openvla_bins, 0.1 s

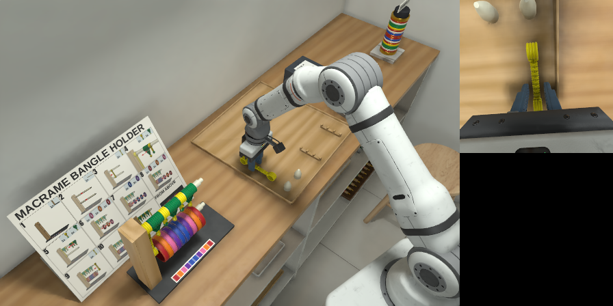R 82 35 1265, 1 65 76, -63 60 -50, 27. Base. Camera 1015, 0 -65 -76

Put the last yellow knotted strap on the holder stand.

128 129 129 128 128 128 63 128 128 128
